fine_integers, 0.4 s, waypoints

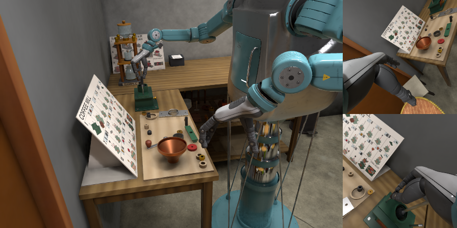R 489 -416 188, -3 20 -98, 98 18 1, 3, tips 15 33 125, 16 56 126, 7 45 63. L 309 350 241, 0 0 -100, -86 50 0, 96, tips 15 12 123, 21 -106 124, 4 -106 125. Base. Camera 512 821 588, -12 -88 -46, -99 16 -5
48887,-41582,18798,-19136,-22899,-2052,280,1546,3263,12498,1628,5568,12607,659,4517,6302,30902,34994,24142,-15640,27203,6,9600,1514,1196,12310,2121,-10565,12425,412,-10619,12530,0,0,0

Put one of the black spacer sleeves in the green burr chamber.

48901,-41560,16808,-19143,-22897,-2059,49,1685,4244,12255,1792,4614,12296,659,4516,6286,30899,34996,24144,-15641,27202,5,9600,1513,1196,12310,2121,-10564,12425,412,-10618,12530,1,1,0
